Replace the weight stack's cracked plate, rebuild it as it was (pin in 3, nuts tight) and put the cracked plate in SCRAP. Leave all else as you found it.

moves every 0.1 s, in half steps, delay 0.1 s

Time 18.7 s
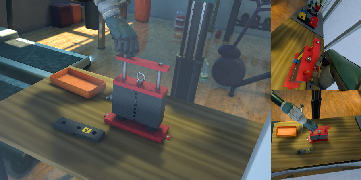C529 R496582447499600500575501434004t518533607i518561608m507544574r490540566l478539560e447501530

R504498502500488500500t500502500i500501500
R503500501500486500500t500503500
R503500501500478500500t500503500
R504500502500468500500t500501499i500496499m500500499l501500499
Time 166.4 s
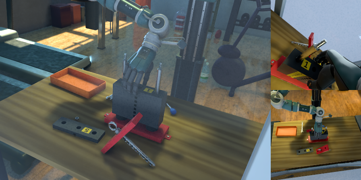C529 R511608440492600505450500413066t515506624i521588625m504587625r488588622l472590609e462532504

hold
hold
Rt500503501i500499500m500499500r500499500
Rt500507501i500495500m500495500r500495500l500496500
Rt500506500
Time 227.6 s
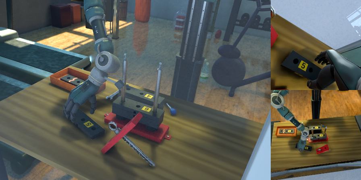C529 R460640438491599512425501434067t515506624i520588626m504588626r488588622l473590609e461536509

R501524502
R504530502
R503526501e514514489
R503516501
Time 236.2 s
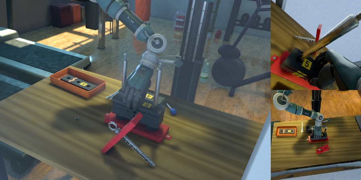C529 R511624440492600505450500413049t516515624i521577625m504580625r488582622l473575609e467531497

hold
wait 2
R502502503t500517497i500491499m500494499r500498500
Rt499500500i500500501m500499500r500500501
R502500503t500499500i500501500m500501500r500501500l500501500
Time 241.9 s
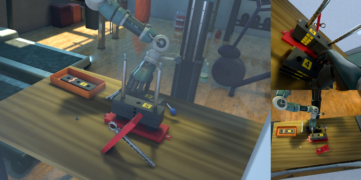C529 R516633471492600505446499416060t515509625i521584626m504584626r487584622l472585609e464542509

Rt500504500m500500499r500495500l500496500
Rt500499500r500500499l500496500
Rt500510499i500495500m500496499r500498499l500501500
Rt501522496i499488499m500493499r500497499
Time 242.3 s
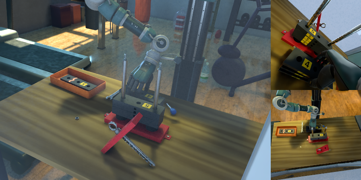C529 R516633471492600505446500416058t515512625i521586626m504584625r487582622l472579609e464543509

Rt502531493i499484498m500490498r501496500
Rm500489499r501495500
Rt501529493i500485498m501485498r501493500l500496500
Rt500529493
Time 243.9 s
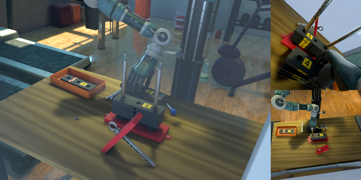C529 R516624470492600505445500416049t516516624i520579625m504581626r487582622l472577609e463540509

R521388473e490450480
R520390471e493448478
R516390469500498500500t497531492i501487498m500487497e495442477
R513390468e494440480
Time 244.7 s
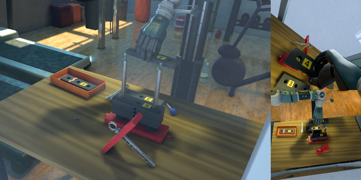C529 R521580456491600505447499415049t515516624i521579625m504581626r487582621l472577609e460518500

R473436453499496498500
R469460451
R469486451500498500500e493482511
R476504454498498501500e498490504
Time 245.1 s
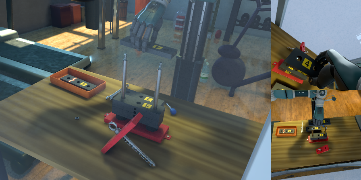C529 R514570446492600505449500414049t515516624i521579625m504581626r487582621l472577609e458509503

R488514470498498501500
R500516488
R503506498
hold
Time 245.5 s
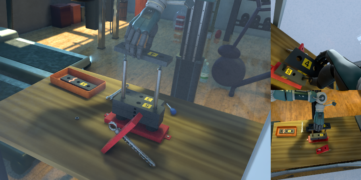C529 R511574440491600505450500413049t515516624i521579625m504581626r487582621l472577609e458509502

hold
R504496502496498498500
R504498502495496496500
R503504505495496496500
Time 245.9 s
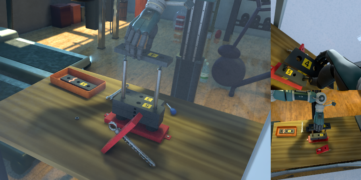C529 R511575440492600503451499413049t515516624i521579625m504581626r487582621l472577609e457510503

R502508503496498498500
R504516502497500499500
R503518501
R504520500
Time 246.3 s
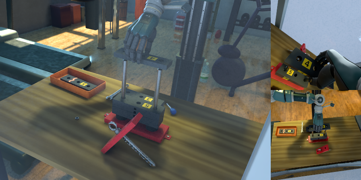C529 R511579440494600501452498412049t515516624i521579625m504581626r487582621l472577609e457512505

R503520501
R504532502
R504546502e506526499
R504558502e508530497
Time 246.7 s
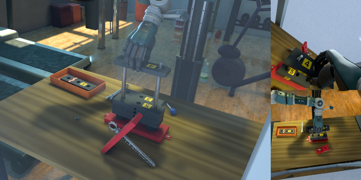C529 R511587440494600501452498412049t515516624i521579625m504581626r487582621l472577609e457516505

R503564501e510532496
R503568501e511536498
R504568502e513540499
R504568502e513538499
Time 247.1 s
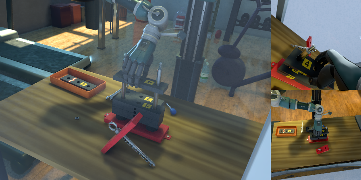C529 R511602440494600501452498412049t515516624i521579625m504581626r487582621l472577609e459524504

R502566503e514532496
R503554501
R504540500
R503524501
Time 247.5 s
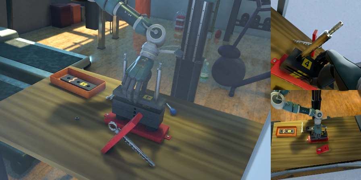C529 R511617440494600501452498412049t515516624i521579625m504581626r487582621l472577609e463532503

R504512502
R503500501
hold
hold
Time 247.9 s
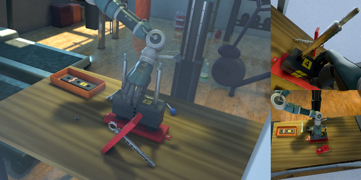C529 R511620440494600501452498412049t515516624i521579625m504581626r487582621l472577609e464535503

R503500501t499516497i500494499m501493498r500497500
Rt501500500i500500501m500499500r500499500
R504500502t500499500i500501500m500501500r500501500l500501500
Rt500499500i500502500m500502500r500502500l500502500
Rt500499500i500502500m500502500r500503500l500503500
Rt500498500i500503500m500503500r500503500l500504500
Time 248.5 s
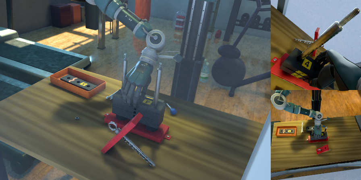C529 R511621440494600501452498412054t515513624i521582625m504583625r487585622l472579609e464535503

Rt500490500i500508500m500508500r500508500l500510500
Rt500492500i500506500m500505500r500505500
Rt500495500i500503500m500502500r500502500
Rm500498500r500498500l501501500
R501490502t500501500
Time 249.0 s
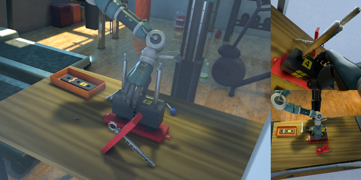C529 R511621440494600501452498412068t515505625i521588626m504589626r487590622l472589609e464535503

R501476502r500498500
R503454501e489470497
R504432502
R503412501
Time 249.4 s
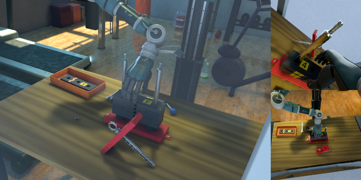C529 R511614440494600500452498412067t515506625i521588626m504587626r487588622l473588609e463532503

R503398501e480448506
R503396501e482444504
R503406501e483448506
R504424502e487458506
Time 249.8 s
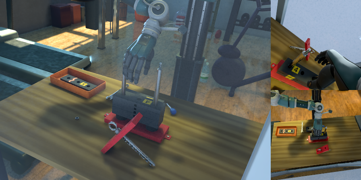C529 R511593440494600500452497412067t515506625i521588626m504587626r487588622l473588609e459522504

R506444501e492468503
R513466509e497484499
R526484519e503496493
R538502535e510508486
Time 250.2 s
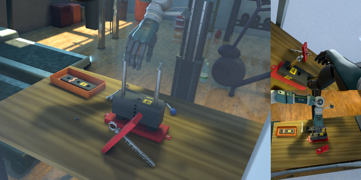C529 R513583441494600501452498412067t515506625i521588626m504587626r487588622l473588609e457515504

R548522550
R547546563
R536568569501502502500
R518586569503502501500e510556512
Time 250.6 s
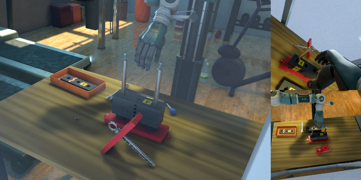C529 R521589452494600501452498412067t515506625i521588626m504587626r487588622l473588609e460520502

R500600564503502501500e503552524
R486606556504502502500e500552533
R479610549e499550536
R477600538503502501500e500540533
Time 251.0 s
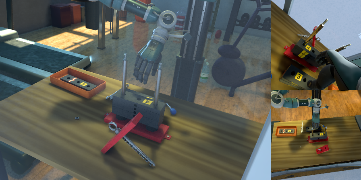C529 R520614466493600503451499413067t515506625i521588626m504587626r487588622l473588609e461535508

R478586528503502501500e502530525
R486566518501502502500
R492546510
R499526506
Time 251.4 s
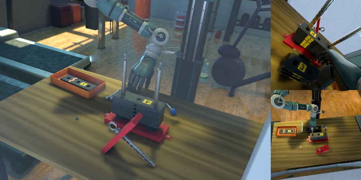C529 R516628471492600504450500414067t515506625i521588626m504587626r487588622l473588609e462540511

R501510502
R503502501
hold
hold
R503512501501502502500
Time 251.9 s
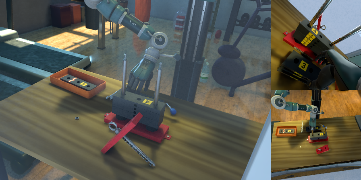C529 R516630471492600504450500414067t515506625i521588626m504587626r487588622l473588609e462542512

R504524502501504502500
R504530502500504500500
R502526503500504500500e508512497
R502516503
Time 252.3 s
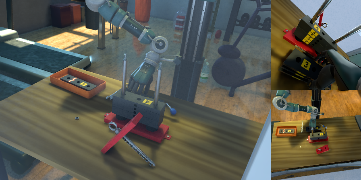C529 R516635471492600505447500415067t515506625i521588626m504587626r487588622l473588609e464545512

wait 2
R503498501
Rt500502500i500498500m500497500r500497500l499500500
Rt500504500i500496500m500495500r500495500l500498500
Rt500504500i500496500m500495500r500495500l500498500
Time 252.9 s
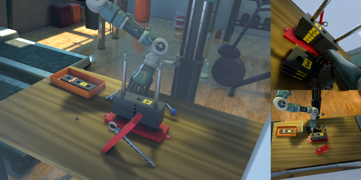C529 R516637472492600505447500415064t515507625i521587626m504586626r487586622l473587610e465546511

Rt500504500i500496500m500495500r500495500l500500499
Rt500504500i500496500m500495500r501500500
Rt500504500i500495500m500500499l499503498
Rt500504500i500495500r500501500l499508498
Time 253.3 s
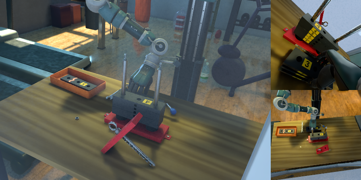C529 R516637471492600505447500415055t515512625i521581626m504582626r488583622l474583611e465545511

Rt500504500i500495500
Ri500497500m500498500
Rt501516498i500491499m500494500r500498500l500502500
Rt502527494i500485497m500491499r500496500l500499500
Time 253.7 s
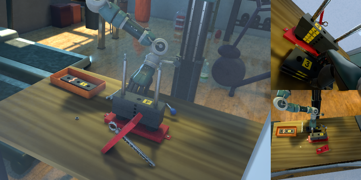C529 R516637472492600505447500415052t515514625i521579626m504583625r487584622l472590609e465545511

Rt502531492i499483496m500491498
Rt502532492i499482497m500489498r500496500l500498501
Rr500496499l500498501
hold
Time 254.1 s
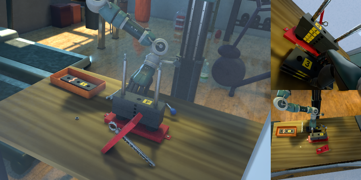C529 R516637472492600505447500415048t515516624i521578625m504581625r487583622l472589609e465546511

Rr501496500l500501500
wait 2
R502488499
R503474498
R506454491
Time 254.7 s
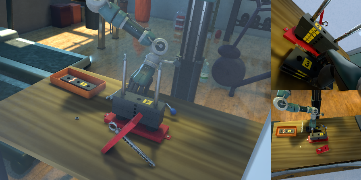C529 R516636472492600505447500415049t516516625i521578626m504581625r488582622l473588610e465545512

R512436485e488468489
R516408480e487456482
R519392474e487452480
R519386469e489450479
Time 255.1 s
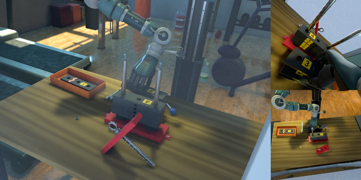C529 R518622468492600505447500415049t516516625i521578626m504581625r488582622l473588610e463540510

R516388469500498500500t500531491i500482496r500496499e491446478
R514386470e491442478
R511386469e493444481
R509388469e492442484
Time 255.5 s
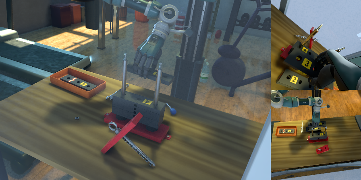C529 R520599461492600505447500415049t516516624i521578626m504581625r488582621l473588610e461530505

R503390467500498500500e493440488
R497394464t499531492m501490498e489434493
R487402461500498500500e488434500
R478424454500498500500e488452510
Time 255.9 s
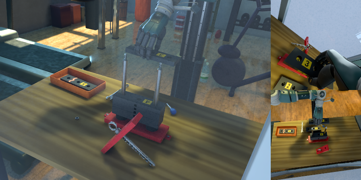C529 R519578454492600505448500415049t516516624i521578625m504581625r488582621l473588610e459518501

R472450452e486468516
R470480448498498501500e490478511
R474502450e496494505
R484514467e498506504
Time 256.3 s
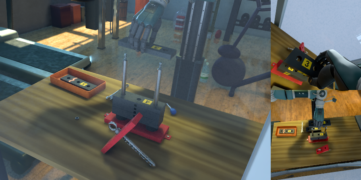C529 R513571443491599505449500414049t515516624i521578625m504581625r488582621l473588610e458510503

R496516486499498498500e500510504
R503508498e499502503
R504498502e499500503
R504492502498500501500e500496500
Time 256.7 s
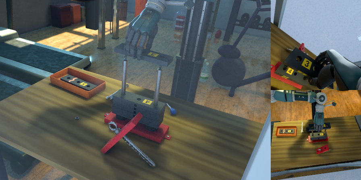C529 R511575440492600505450501413049t515516624i521578625m504581625r488582621l473588610e458511503

hold
hold
R503496501496500498500
R503504501495498496500
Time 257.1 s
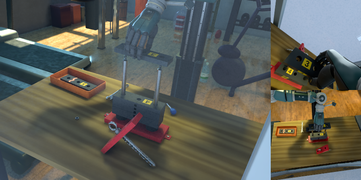C529 R511575440492600505450500413049t515516624i521578625m504581625r488582621l473588610e458511503

R501512502
R501516502
R503518501
R506520501
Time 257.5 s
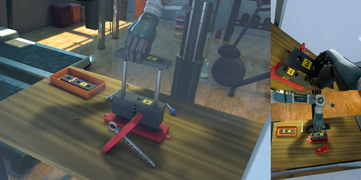C529 R511580440493600503451499413049t515516624i521578625m504581625r488582621l473588610e457515505

R506524501
R503530501
R503544501e506526501
R504560502e509530499
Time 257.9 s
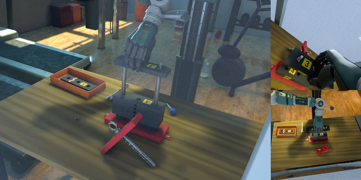C529 R511587440493600503451499413049t515516624i521578625m504581625r488582621l473588610e458518504

R503568501e511534498
R503570501e511534498
R504568502e514534496
R504564502e513534499
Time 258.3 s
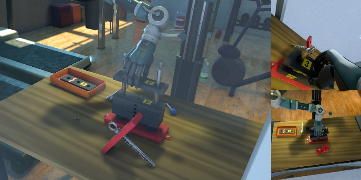C529 R511603440493600503451499413049t515515624i521577625m504581625r488582621l473588610e460526504

R504554502e512530500
R503538501e511522498
R503524501e507516500
R503512501e504508500
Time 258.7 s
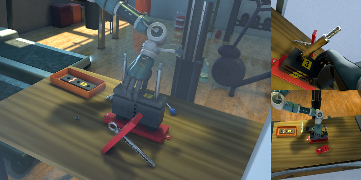C529 R511615440493600503451499413049t515516624i521577625m504581625r488582621l473588610e463532503

R504502502e503502498
hold
hold
R503500501t499516497i500491499m500495499r500498500
Rt501500500i500499500m500499500r500499500l500501500
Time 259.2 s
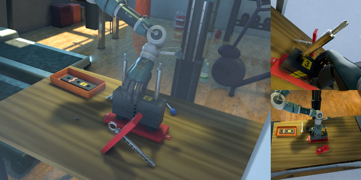C529 R511617440493600503451499413049t515515624i521577625m504581625r488582621l473588610e463534503

Rt500499500i500501500m500501500r500501500
Rt500499500i500502500m500502500r500502500l500502499
Rt500499500i500502500m500503500r500503500l500502499
Rt500498500i500503500m500503500r500503500l500503499
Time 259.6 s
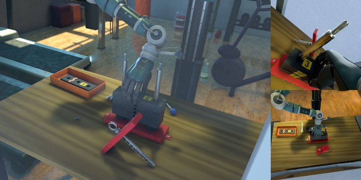C529 R511617440493600503451499413053t515513624i521580625m504583625r488584621l473589609e463534503

Rt500491500i500508500m500508500r500508500l500508497
Rt500493500m500506500r500506500
Rt500496500i500504500m500502500r500503500l500503499
Rm500498500r500498500
